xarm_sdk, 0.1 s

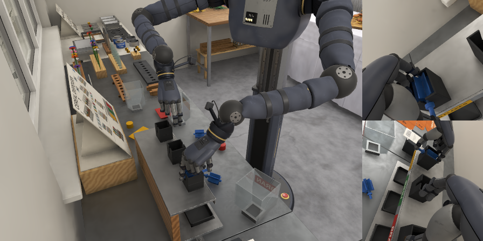R 514 -105 265, 0 0 -100, 65 76 0, 71, tips 15 4 124, 24 90 125, 6 90 125, -10 40 66, -22 39 60. L 655 86 206, 2 0 -100, -87 49 -2, 53, tips 15 -1 125, 15 -93 127, 6 -45 62, -10 -43 56, -22 -42 51. Base. Camera 1151 461 819, -63 -54 -56, -62 78 -5
right.set_servo_cartesian([514.5, -105.4, 265.4, -180.0, 0.4, 139.7])
right.set_gripper_position(627)
right.move_thumb(15.0, 3.7, 124.3)
right.move_index(23.6, 89.5, 125.3)
right.move_middle(6.0, 89.5, 125.2)
right.move_ring(-9.9, 39.9, 65.8)
right.move_little(-21.5, 38.8, 59.8)
left.set_servo_cartesian([654.7, 86.5, 206.1, -178.8, 0.5, -119.3])
left.set_gripper_position(470)
left.move_thumb(14.7, -1.2, 124.8)
left.move_index(15.4, -93.3, 127.2)
left.move_middle(6.2, -45.3, 62.4)
left.move_ring(-10.3, -42.6, 56.1)
left.move_little(-22.1, -42.0, 50.7)
base.move(0.0, 0.0, 0.0)

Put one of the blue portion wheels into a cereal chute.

right.set_servo_cartesian([514.4, -105.5, 265.4, -180.0, 0.4, 139.7])
right.set_gripper_position(630)
right.move_thumb(15.2, 3.5, 124.2)
right.move_index(23.5, 89.7, 125.2)
right.move_middle(6.0, 89.7, 125.2)
right.move_ring(-10.0, 39.9, 65.7)
right.move_little(-21.3, 38.7, 59.8)
left.set_servo_cartesian([653.8, 86.1, 200.0, -178.8, 0.5, -119.3])
left.set_gripper_position(337)
left.move_thumb(15.5, -14.1, 125.6)
left.move_index(15.2, -81.8, 127.9)
left.move_middle(6.2, -45.3, 62.3)
left.move_ring(-10.7, -42.1, 55.9)
left.move_little(-21.7, -42.0, 50.6)
